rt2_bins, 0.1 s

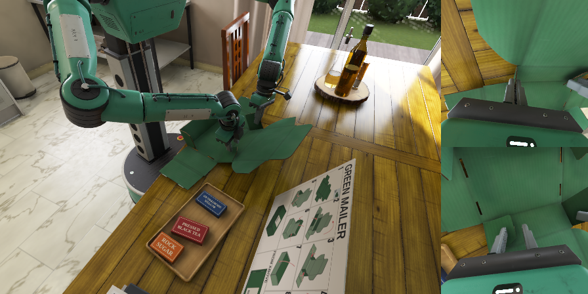R 566 -69 61, -1 24 -97, -4 97 24, 34. L 564 103 69, 1 -17 -99, -7 -98 17, 2. Base. Camera 932 -602 688, -44 55 -70, 77 63 1

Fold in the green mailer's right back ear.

0 124 121 134 128 128 128 176 128 128 128 128 128 128 255 128 128 128
